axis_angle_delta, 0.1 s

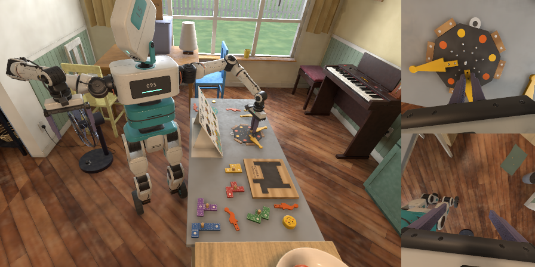R 240 -370 320, 0 0 -100, 0 -100 0, 128. L 246 647 27, 0 0 -100, -100 3 0, 16. Base. Camera 1130 -217 917, -70 36 -62, 43 90 3

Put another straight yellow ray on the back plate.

left position: 0.0 0.0 -0.5; gripper: 0.0
